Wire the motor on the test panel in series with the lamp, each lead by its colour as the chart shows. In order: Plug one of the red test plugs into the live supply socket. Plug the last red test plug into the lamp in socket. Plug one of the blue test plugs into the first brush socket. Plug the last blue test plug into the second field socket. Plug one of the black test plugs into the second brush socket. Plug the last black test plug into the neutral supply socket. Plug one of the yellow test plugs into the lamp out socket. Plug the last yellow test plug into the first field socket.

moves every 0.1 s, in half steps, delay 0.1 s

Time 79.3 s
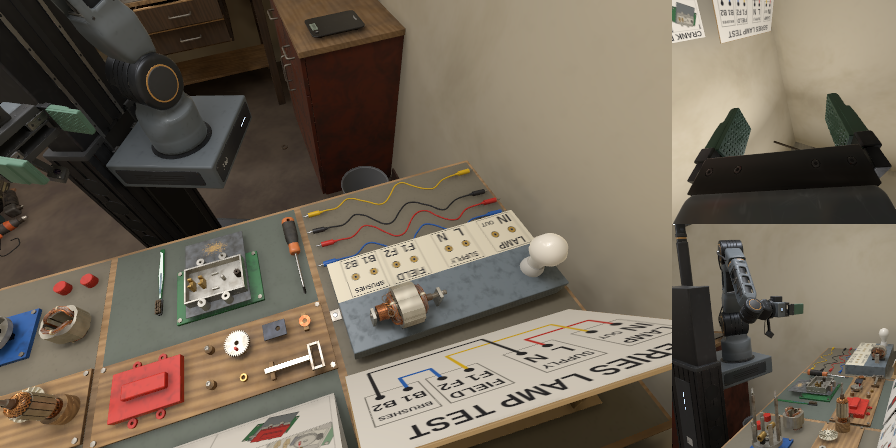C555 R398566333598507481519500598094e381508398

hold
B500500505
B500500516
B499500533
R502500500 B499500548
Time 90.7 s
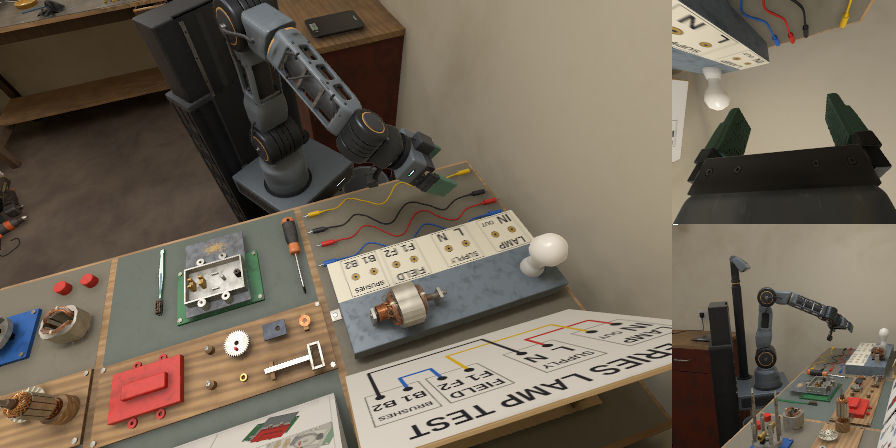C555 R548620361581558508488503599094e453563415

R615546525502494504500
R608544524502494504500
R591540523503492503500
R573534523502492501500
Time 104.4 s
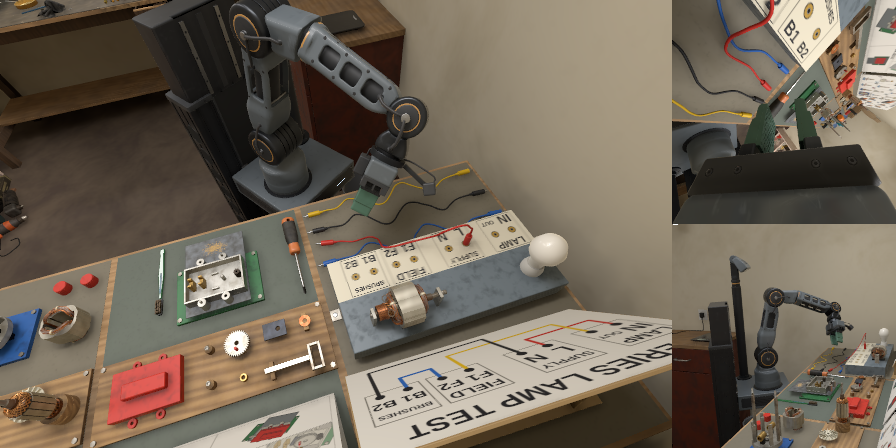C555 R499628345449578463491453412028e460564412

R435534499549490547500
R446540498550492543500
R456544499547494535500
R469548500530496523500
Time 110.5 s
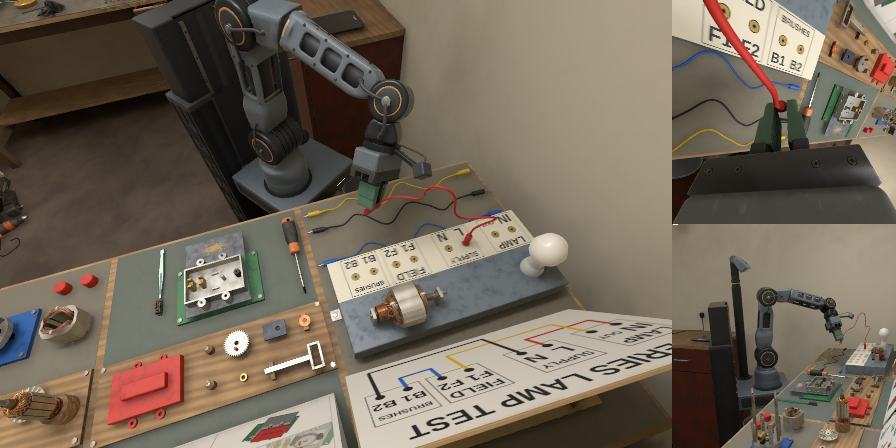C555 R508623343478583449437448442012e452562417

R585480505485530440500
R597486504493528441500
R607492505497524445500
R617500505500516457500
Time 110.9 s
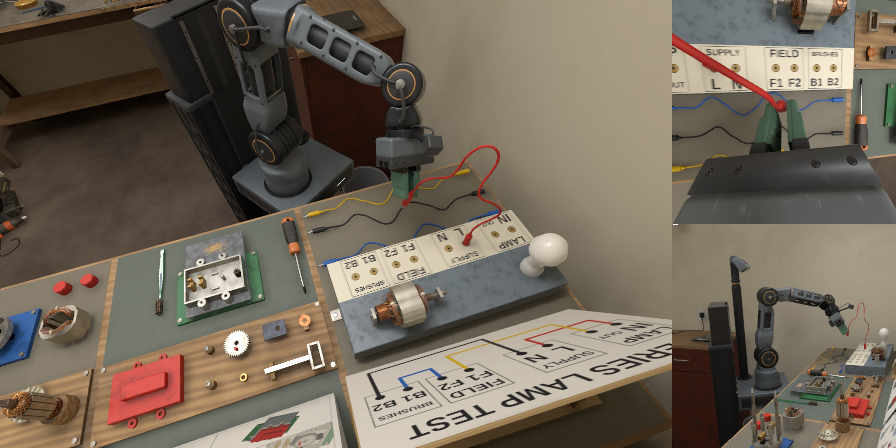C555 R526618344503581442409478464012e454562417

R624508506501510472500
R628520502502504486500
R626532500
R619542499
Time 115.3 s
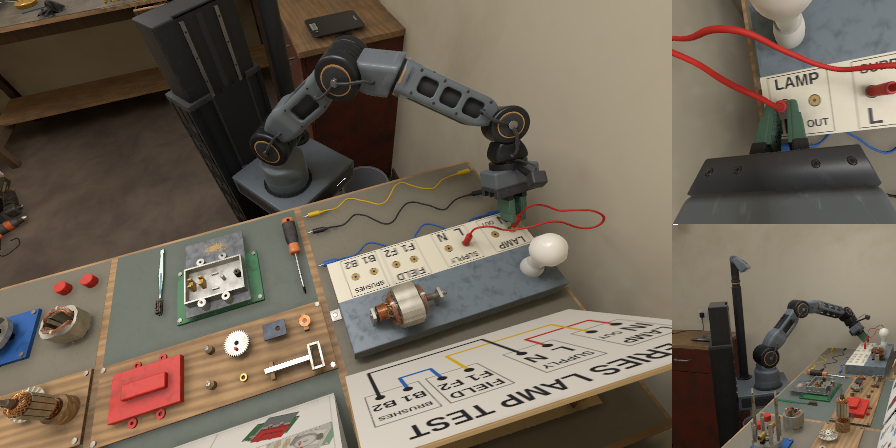C555 R583641342518578440404500472012e498584402

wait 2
R500498500502500501500
R500496497
R500498497
R500504497
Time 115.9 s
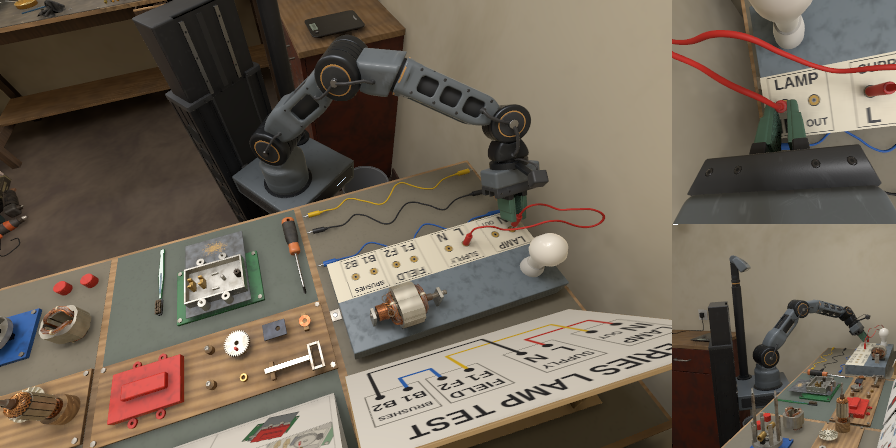C555 R583641342517579440404500472012e498584402

R500508500
R500510500
R500506500
hold
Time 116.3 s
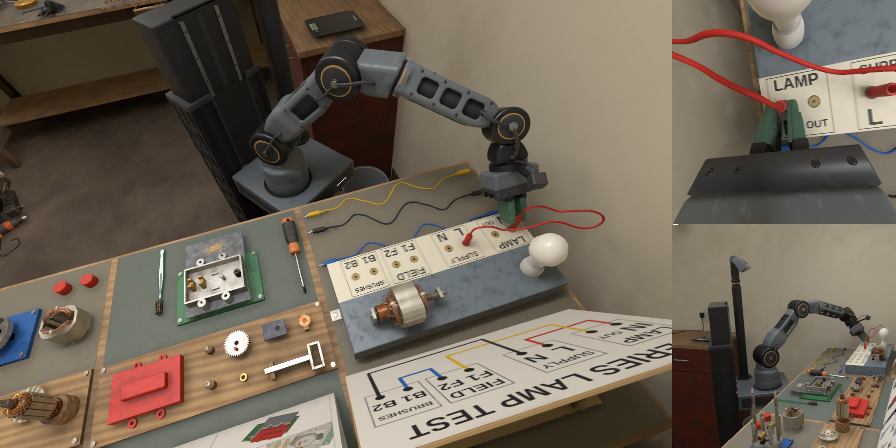C555 R583642342517578440404500472012e498584402

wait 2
R500502500
R499504502
R499508502
R499512502
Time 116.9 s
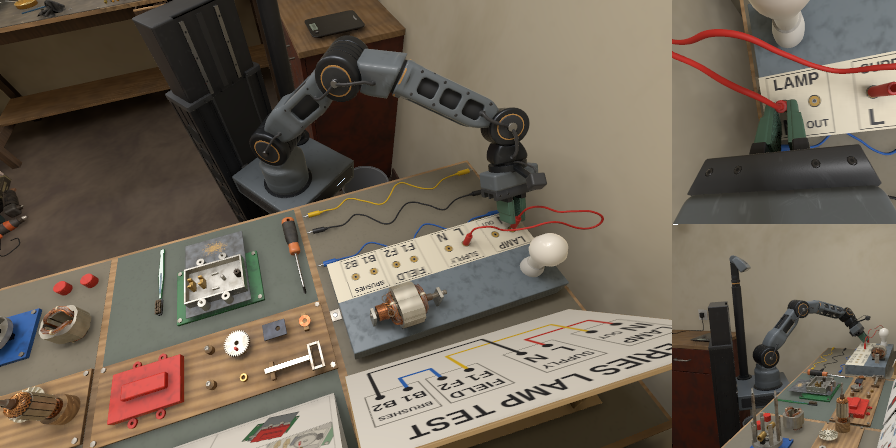C555 R583642342517578440404500472012e498584402

R499516502
R500520500
R500520500
R500524500
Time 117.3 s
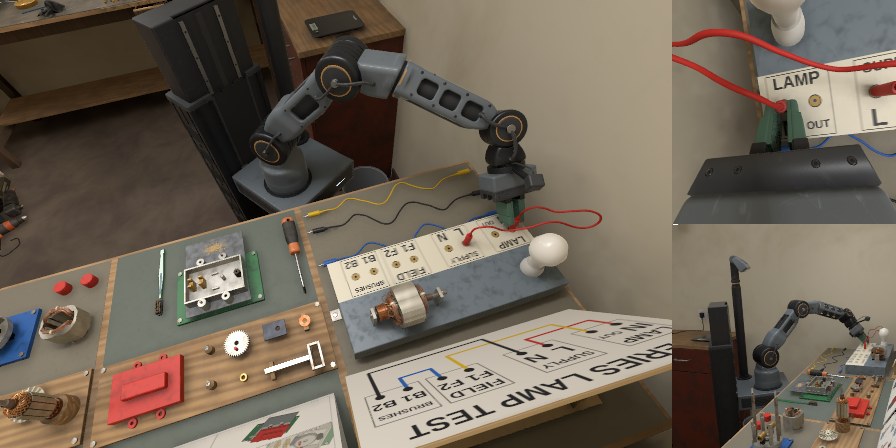C555 R583643342518578440404501472012e498584402

R497528500
R497532500
R498536499
R501502498502500501500
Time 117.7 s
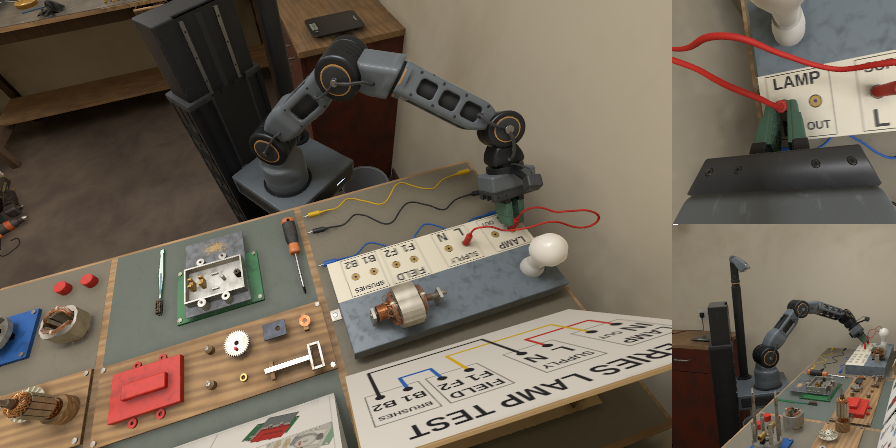C555 R583644342519577439404501472012e498584402

hold
hold
hold
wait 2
R502498501498500499510
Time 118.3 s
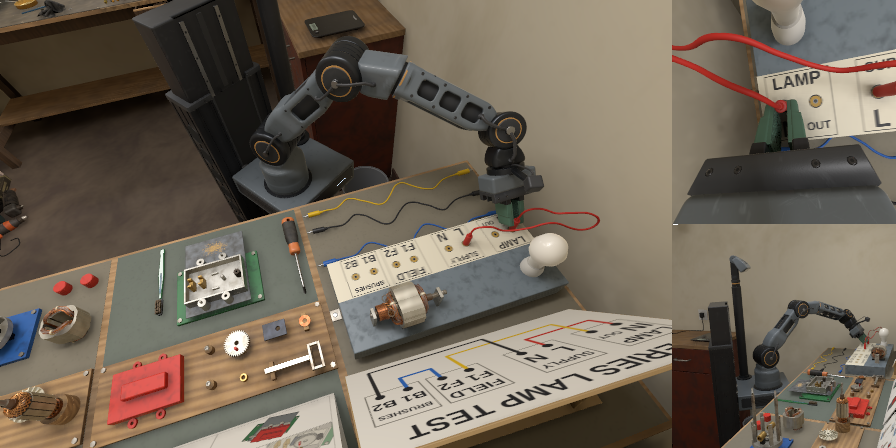C555 R583644342518577439404500472012e498584402

hold
hold
hold
hold
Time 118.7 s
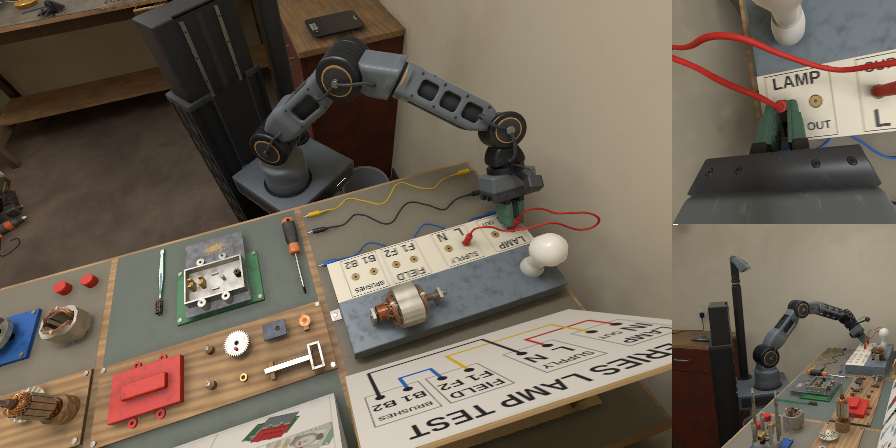C555 R583644342518577439404500472014e498584402

hold
hold
R498500499
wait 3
R500496500503500503500
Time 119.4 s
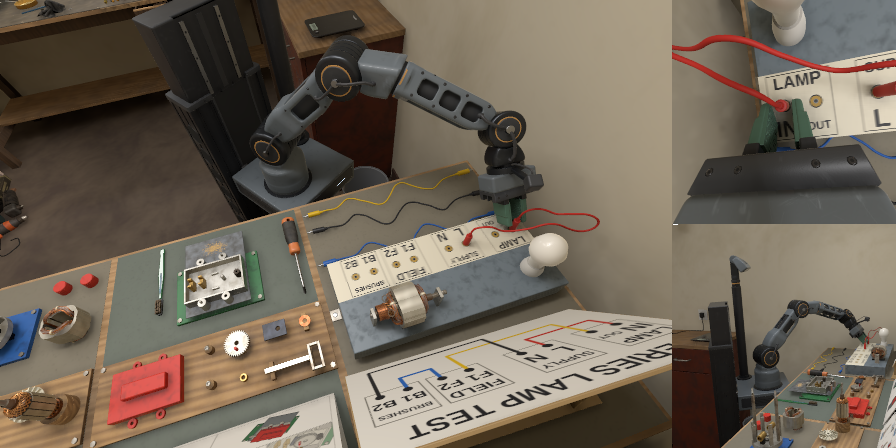C555 R583644342518577439404501472022e498584402

R500492500506500502500
R500494500
R499498502502500501500
hold
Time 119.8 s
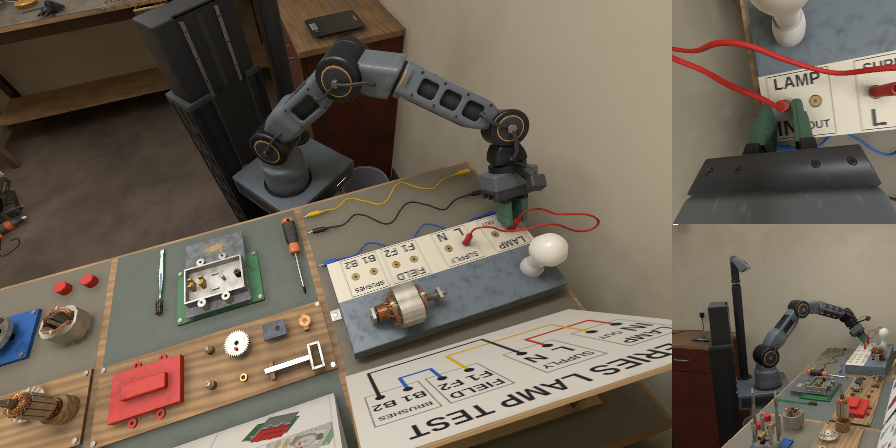C555 R583643342518579441404500472022e498584402

R500500500
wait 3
R500498497
hold
hold
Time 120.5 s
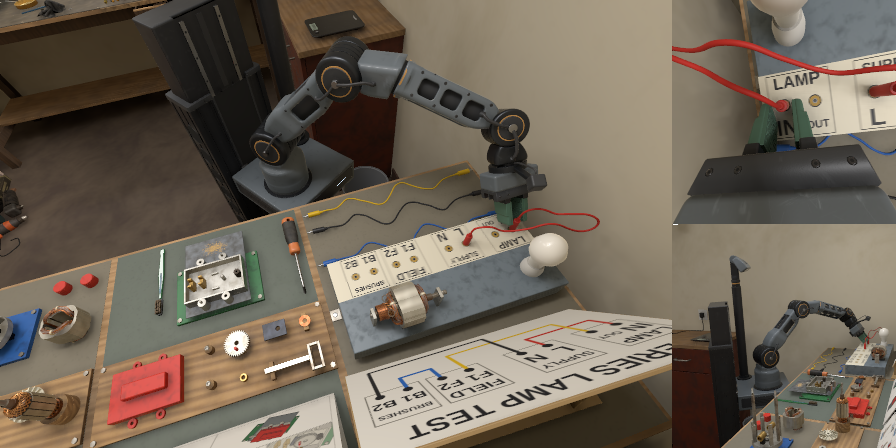C555 R583643342517579441404500472022e498584402

hold
R500500500500500500478
hold
hold
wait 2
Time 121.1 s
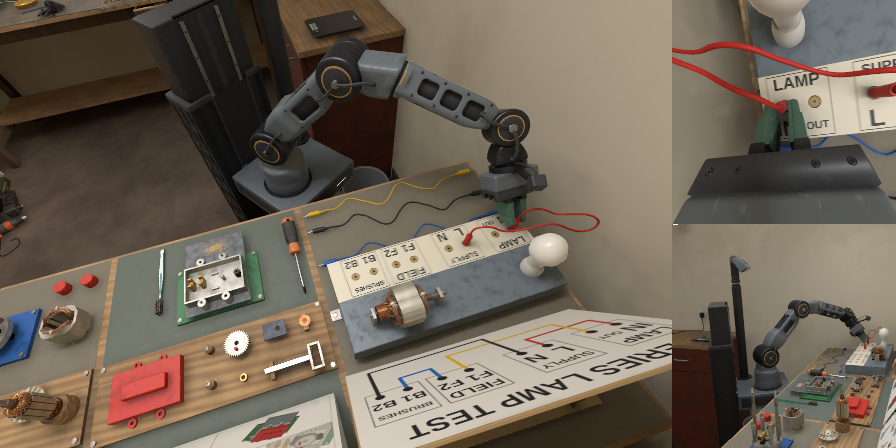C555 R583643342517579441404500472013e498584402

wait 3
R500504500
R500508500
R500512500
R500518500
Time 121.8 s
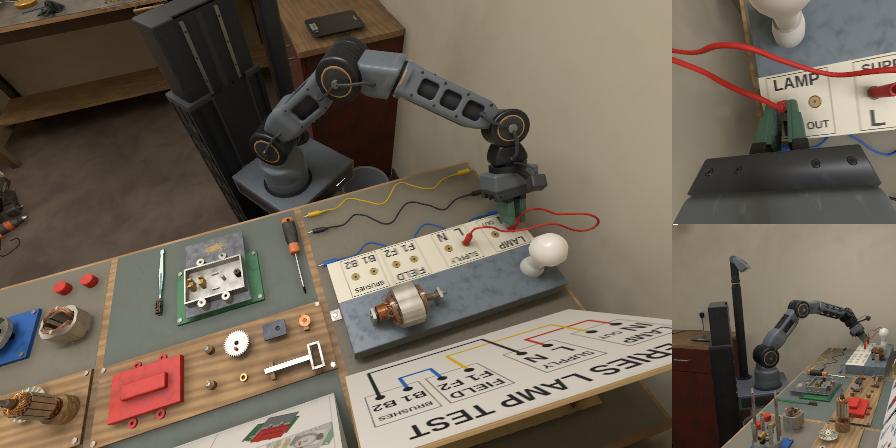C555 R583643342517578440404500472012e498584402

R500522500
R500528500
R499530502
R499530502
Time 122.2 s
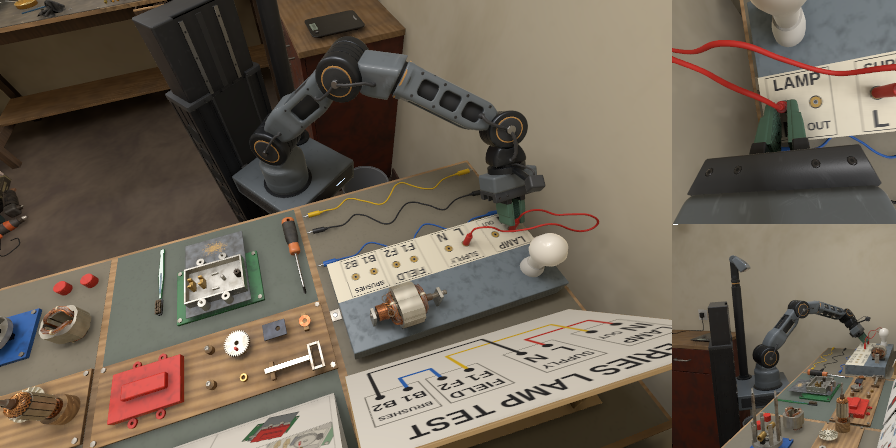C555 R583644342518577439404501472012e498584402

R499534502
R501502498502500501500
R500498500503500503500
hold
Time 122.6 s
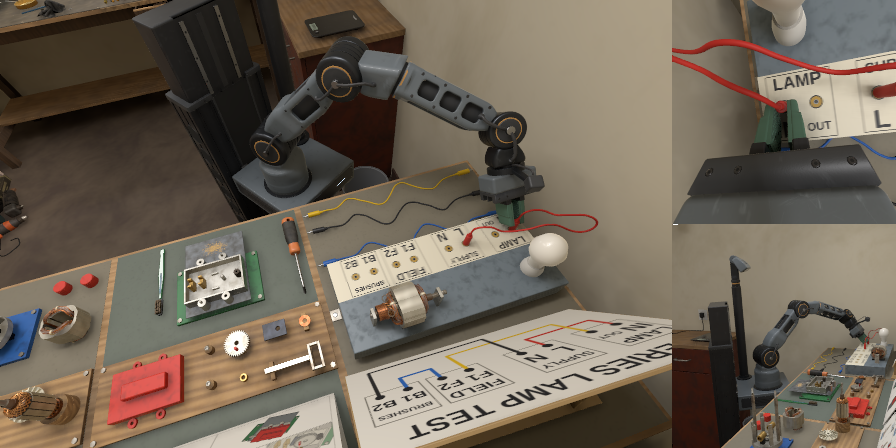C555 R583644342518578439404500472012e498584402

R500498500
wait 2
R499498502503500500500
R499496502
hold
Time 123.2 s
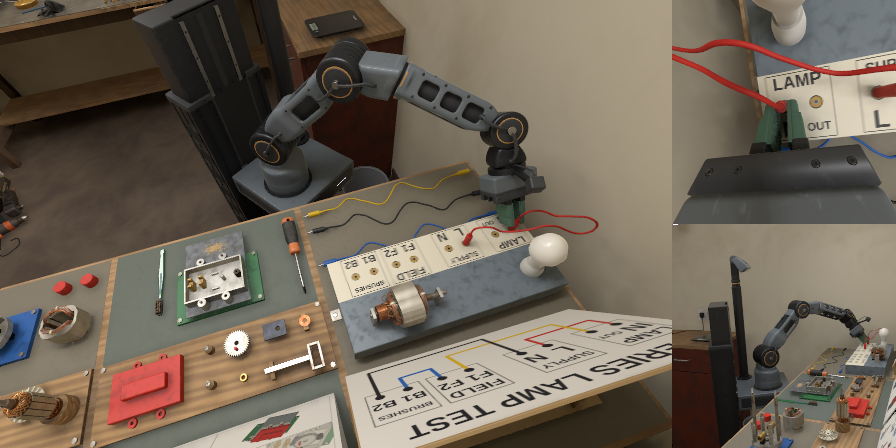C555 R583644342518579441404500472012e498584402

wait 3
R499496502
hold
hold
R499496502500502500516
hold
hold
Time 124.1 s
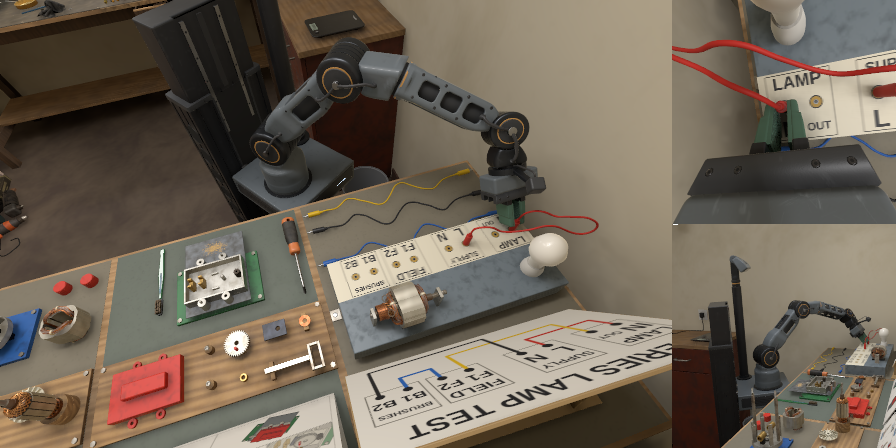C555 R583644342517579441404500473012e498584402

hold
hold
hold
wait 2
R492486509
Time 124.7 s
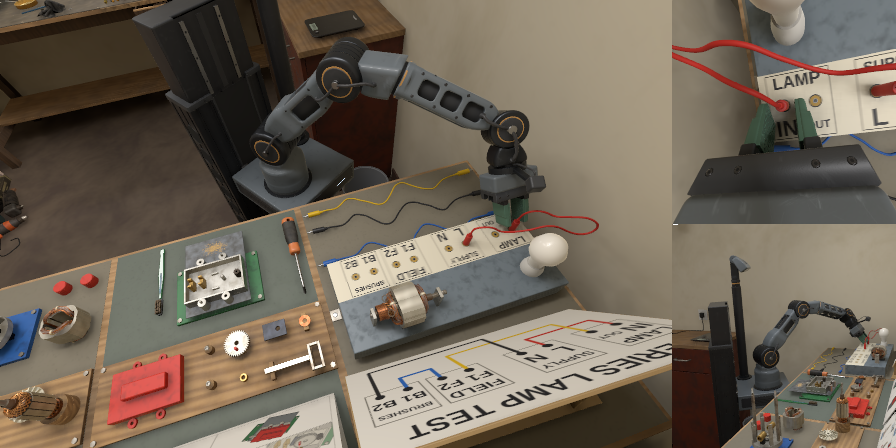C555 R583643342517579441404500473028e498584402

R482470518499498502500
R461456524498492506500
R441450526500484513500
R421452522499472523500
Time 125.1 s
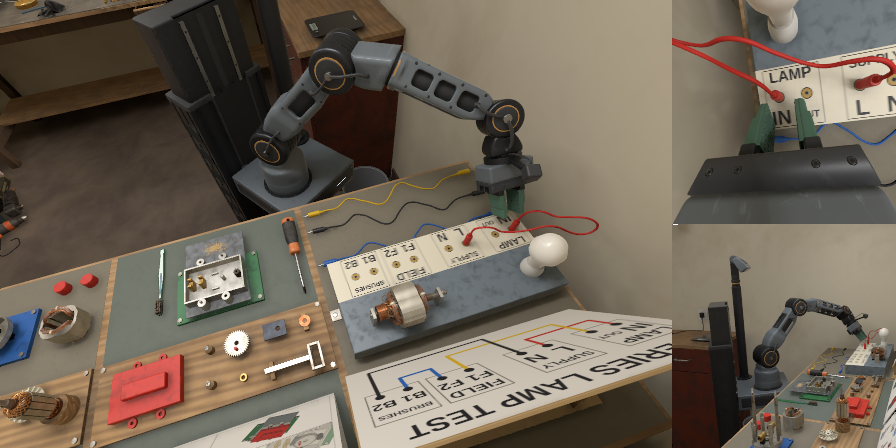C555 R579638345517579441405498470028e493579404

R405458513498462533500
R397470504499458538500
R393478498499458541500
R393488493500458543500
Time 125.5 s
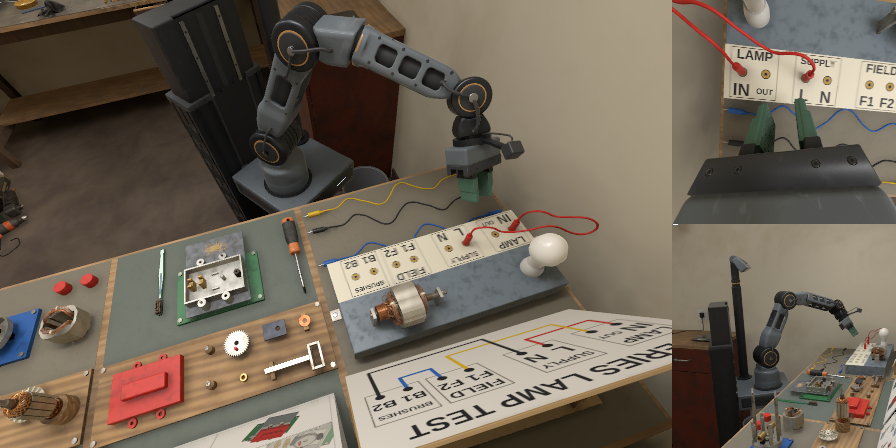C555 R559629349515582444418479447028e477569409

R393494487502456541500
R391498483505458541500
R389504482507458541500
R389510479509458539500
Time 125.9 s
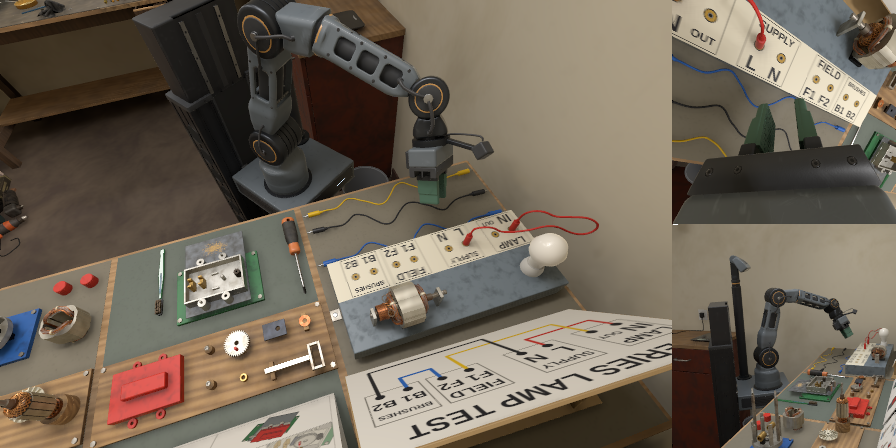C555 R536627347506586449448459425028e462564413

R388514477510460538500
R389520476514460536500
R390528474517460536500
R393538471521462534500
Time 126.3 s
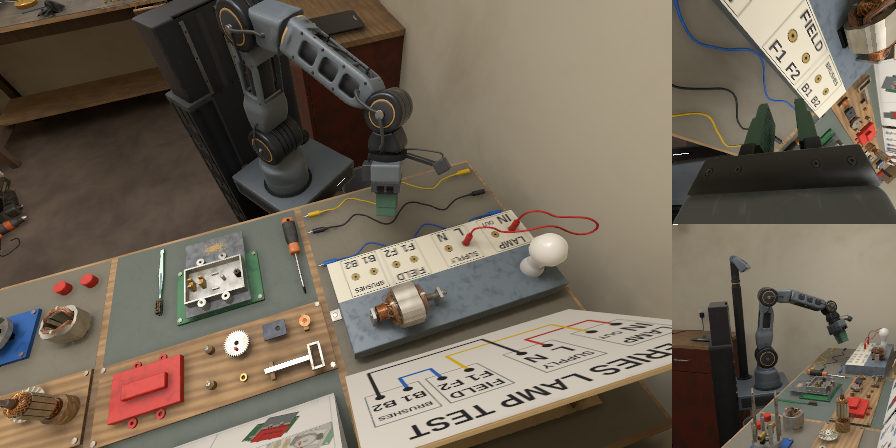C555 R512630343496590458486458411028e452562417

R398544471524464534500
R411554471528466529500
R426558473527472523500
R447560479520482514500
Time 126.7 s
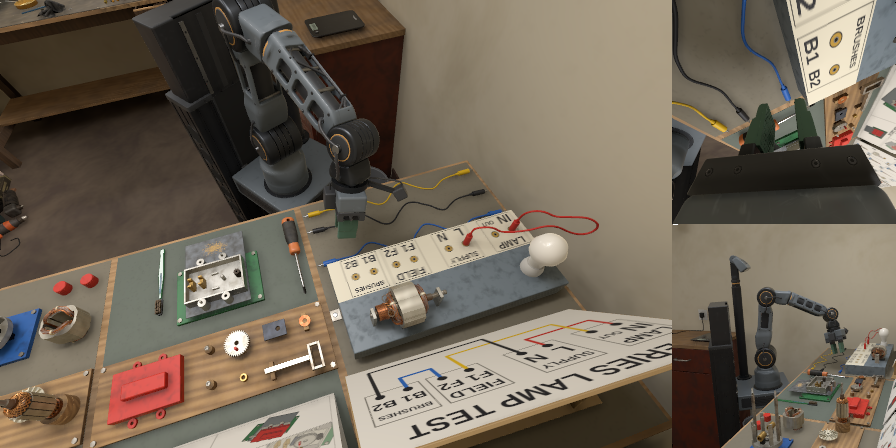C555 R491639337485595472519475405028e452562415

R469554484509492508500
R488540490
R498524493502500501500
R500510497
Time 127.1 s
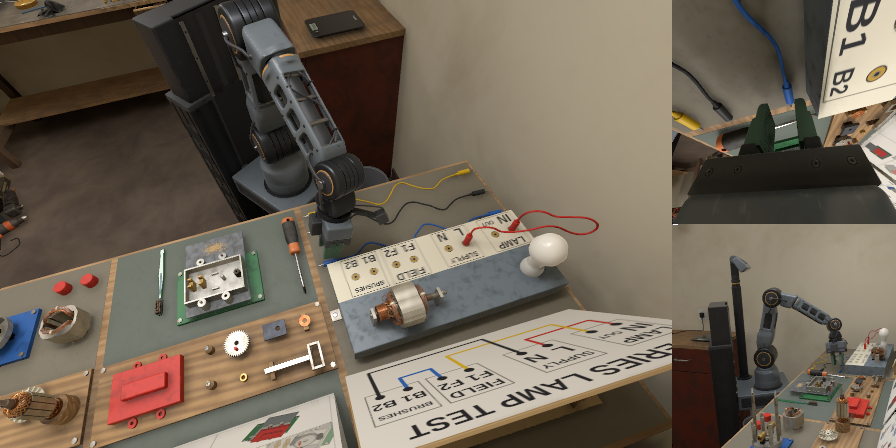C555 R483651334480596480529486405028e455563408

hold
R500500500
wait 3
R498502499500500500494
R495504496502500501500
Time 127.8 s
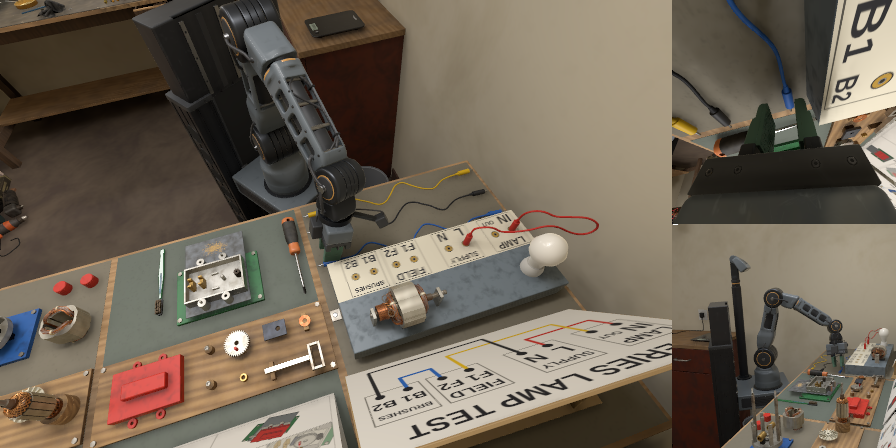C555 R483652334480596481529487405028e455564407

R492506493504500501500
R492506493504500501500
R492506493504500501500
R495506493
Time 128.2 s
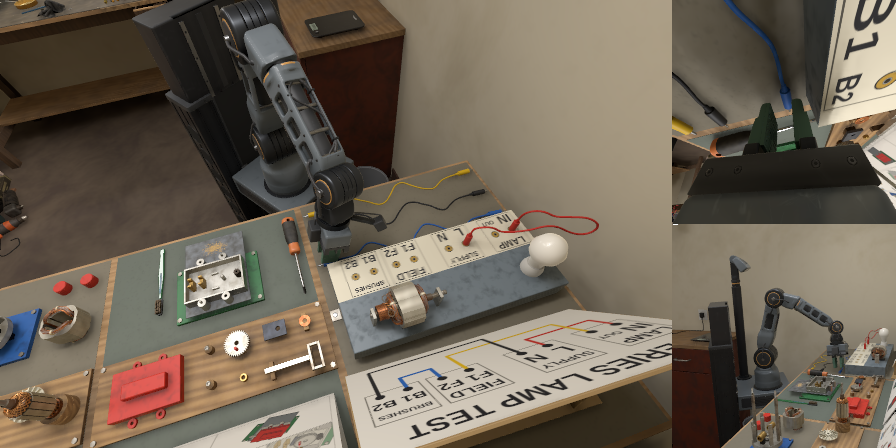C555 R482653333479596483529489405022e456564406

R495506493503500503500
R492506493503500503500
R494508495
R498510499
